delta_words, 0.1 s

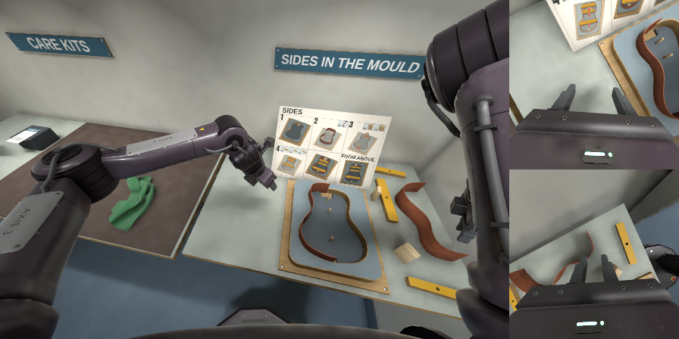R 561 476 207, 26 95 -18, -56 0 -83, 27. L 38 507 412, 31 90 31, 71 0 -71, 70. Base. Camera 1452, 0 73 68, 100 0 0

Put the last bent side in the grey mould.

R right 25 down 25 near 10 tipnear 1 ccw 8 tipright 2 L right 0 tipaway 0 B500500500
